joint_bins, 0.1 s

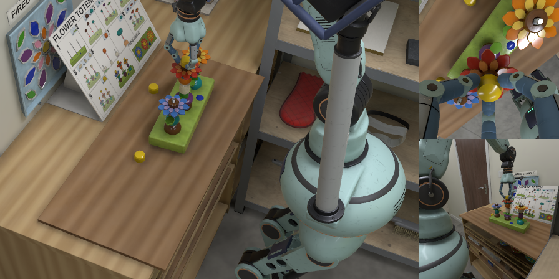R joints 1 10 111 0 51 159, 417 -5 232, 0 0 -100, -94 -35 0, 26, tips 0 -21 146, 18 10 146, -19 10 146. Torso joints 279. Base. Camera -184 1171 1378, 26 -62 -74, -88 -47 8

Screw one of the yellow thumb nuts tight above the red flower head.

128 128 128 128 128 132 21 128 128 128 128 127 128 128 128 128 128 128 128 128
